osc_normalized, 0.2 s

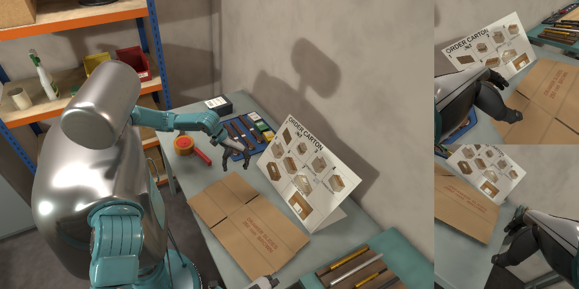R 394 -317 842, 24 16 -96, 94 20 27, 62, tips 15 9 124, 21 85 126, 4 86 125. L 451 100 974, -12 -35 -93, -99 5 11, 68, tips 16 -7 125, 21 -89 126, 4 -90 125. Base. Camera 192 -570 1795, 19 69 -70, 96 -29 -2

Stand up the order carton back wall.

[0.245, 0.049, 0.058, 0.059, 0.070, 0.098, -0.06, 0.000, 0.019, 0.001, 0.000, -0.031, 0.001, 0.000, -0.048, 0.000, -0.073, 0.181, -0.253, -0.006, -0.146, 0.100, -0.05, 0.000, -0.106, -0.002, 0.000, 0.064, 0.004, 0.000, 0.043, 0.000, 0.000, 0.000, 0.000]
